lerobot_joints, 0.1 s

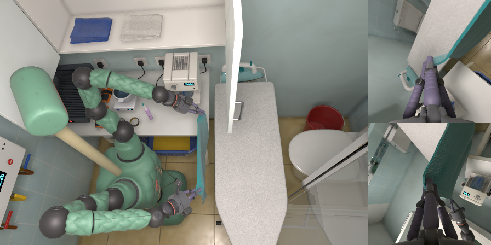R joints 3 -13 3 136 61 25 13, 452 -133 1134, 64 54 -54, -64 0 -76, 5. L joints 0 -31 23 123 -27 18 -23, 461 248 1154, 76 -8 -64, -41 -83 -38, 5. Torso joints 171. Camera 543 -349 2297, -13 43 -89, 99 5 -12
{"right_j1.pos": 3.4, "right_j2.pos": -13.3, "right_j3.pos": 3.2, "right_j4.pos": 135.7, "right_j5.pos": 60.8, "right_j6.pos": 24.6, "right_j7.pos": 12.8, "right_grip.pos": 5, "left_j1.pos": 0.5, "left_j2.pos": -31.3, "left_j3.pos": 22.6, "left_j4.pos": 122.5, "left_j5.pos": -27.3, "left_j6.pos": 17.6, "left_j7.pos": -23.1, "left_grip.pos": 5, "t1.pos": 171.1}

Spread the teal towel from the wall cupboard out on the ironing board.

{"right_j1.pos": 3.4, "right_j2.pos": -13.4, "right_j3.pos": 3.2, "right_j4.pos": 135.7, "right_j5.pos": 61.0, "right_j6.pos": 24.6, "right_j7.pos": 12.6, "right_grip.pos": 0, "left_j1.pos": 0.5, "left_j2.pos": -31.3, "left_j3.pos": 22.5, "left_j4.pos": 122.5, "left_j5.pos": -27.3, "left_j6.pos": 17.6, "left_j7.pos": -23.2, "left_grip.pos": 0, "t1.pos": 171.1}
